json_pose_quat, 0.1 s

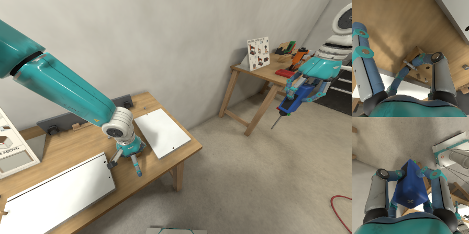R 536 -417 257, 1 0 -100, -33 94 0, 34, tips 0 -23 121, 23 0 121, 0 25 122, -24 0 122. L 418 190 32, 12 7 -99, -49 87 1, 15, tips 0 14 111, 93 0 111, 0 -14 110, -90 0 114. Base. Head 2 42. Camera 160 3 481, 74 3 -67, 3 -100 0
{"right": {"position": [0.536, -0.417, 0.257], "rotation": [0.005, -0.170, 0.985, 0.001], "gripper": 0.034, "thumb": [0.000, -0.023, 0.121], "index": [0.023, 0.000, 0.121], "middle": [0.000, 0.025, 0.122], "ring": [-0.024, 0.000, 0.122]}, "left": {"position": [0.418, 0.190, 0.032], "rotation": [0.067, -0.255, 0.964, 0.021], "gripper": 0.015, "thumb": [0.000, 0.014, 0.111], "index": [0.093, 0.000, 0.111], "middle": [0.000, -0.014, 0.110], "ring": [-0.090, 0.000, 0.114]}, "base": [0.000, 0.000, 0.000], "head": [0.034, 0.733]}

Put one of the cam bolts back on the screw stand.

{"right": {"position": [0.536, -0.417, 0.258], "gripper": 0.020, "thumb": [0.000, 0.015, 0.092], "index": [-0.024, -0.001, 0.069], "middle": [0.001, -0.024, 0.076], "ring": [0.024, -0.001, 0.075]}, "left": {"position": [0.418, 0.189, 0.045], "gripper": 0.016, "thumb": [0.000, 0.015, 0.111], "index": [0.096, 0.000, 0.109], "middle": [0.000, -0.015, 0.111], "ring": [-0.097, 0.000, 0.107]}}
